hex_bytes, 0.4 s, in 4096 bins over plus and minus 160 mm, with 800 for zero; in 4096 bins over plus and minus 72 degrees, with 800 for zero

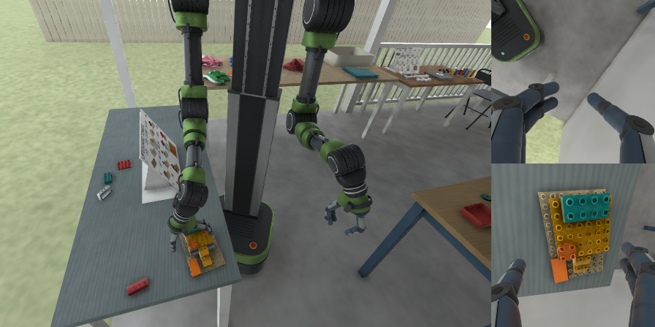R -134 784 479, 21 97 10, 87 -23 44, 126, tips 0 -74 146, 12 70 147, -12 70 147. L 350 609 443, 0 100 0, 67 0 -74, 38, tips 0 28 146, 12 -26 146, -12 -27 147. Base. Camera 879, 5 65 76, 100 -8 0

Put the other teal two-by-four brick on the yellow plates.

7FD8397198008008002218008A180580075F80680075E803800800800800800800B4E800800800800800800800800800800800800
